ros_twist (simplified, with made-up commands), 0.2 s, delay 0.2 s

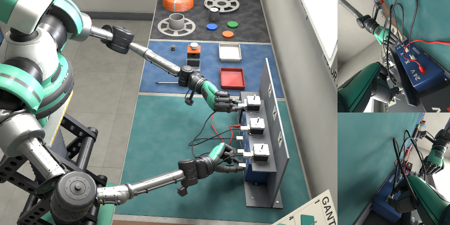R 668 -116 918, 93 6 -37, -10 99 -9, 1, tips 18 37 124, 15 61 125, 6 45 63, -10 43 56, -22 42 51. L 667 78 1005, 99 -7 -8, 7 100 -5, 2, tips 15 -36 123, 16 -59 126, 7 -45 63, -10 -43 56, -22 -42 51. Base. Camera 499 -865 1840, -6 73 -68, 100 7 0

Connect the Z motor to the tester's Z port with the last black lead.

right_twist: {linear: {x: -0.002, y: 0.000, z: 0.005}, angular: {x: 0.00, y: 0.00, z: 0.00}}
right_gripper: {position: 0.003}
right_thumb: {thumb_x: -0.005, thumb_y: -0.061, thumb_z: 0.015}
right_index: {index_x: -0.010, index_y: 0.060, index_z: 0.015}
right_middle: {middle_x: 0.000, middle_y: 0.000, middle_z: 0.000}
right_ring: {ring_x: 0.000, ring_y: 0.000, ring_z: 0.000}
right_little: {little_x: 0.000, little_y: 0.000, little_z: 0.000}
left_twist: {linear: {x: -0.005, y: -0.001, z: 0.000}, angular: {x: 0.00, y: 0.00, z: 0.00}}
left_gripper: {position: 0.003}
left_thumb: {thumb_x: -0.005, thumb_y: 0.056, thumb_z: 0.015}
left_index: {index_x: -0.006, index_y: -0.060, index_z: 0.015}
left_middle: {middle_x: 0.000, middle_y: 0.000, middle_z: 0.000}
left_ring: {ring_x: 0.000, ring_y: 0.000, ring_z: 0.000}
left_little: {little_x: 0.000, little_y: 0.000, little_z: 0.000}
cmd_vel: {linear: {x: 0.000, y: 0.000}, angular: {z: 0.00}}
